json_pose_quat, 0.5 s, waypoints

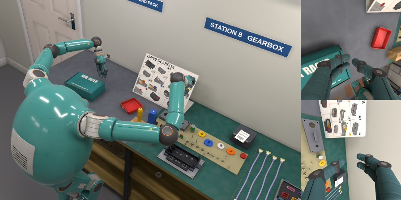R 623 -375 348, 76 6 -64, 64 5 77, 29, tips 0 -24 146, 12 22 147, -12 22 147. L 550 249 145, -10 -39 -92, -10 -91 40, 4, tips 0 11 145, 12 -10 147, -12 -10 147. Base. Camera -527 -916 1273, 63 44 -64, 63 -77 9
{"right": {"position": [0.623, -0.375, 0.348], "rotation": [0.287, 0.615, 0.665, 0.311], "gripper": 0.029, "thumb": [0.000, -0.024, 0.146], "index": [0.012, 0.022, 0.147], "middle": [-0.012, 0.022, 0.147]}, "left": {"position": [0.550, 0.249, 0.145], "rotation": [0.200, 0.977, -0.059, -0.038], "gripper": 0.004, "thumb": [0.000, 0.011, 0.145], "index": [0.012, -0.010, 0.147], "middle": [-0.012, -0.010, 0.147]}, "base": [0.000, 0.000, 0.000]}

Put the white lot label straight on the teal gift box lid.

{"right": {"position": [0.624, -0.374, 0.347], "index": [0.012, 0.023, 0.147]}, "left": {"position": [0.550, 0.249, 0.144], "rotation": [0.201, 0.977, -0.059, -0.038]}, "base": [-0.039, -0.055, -0.031]}
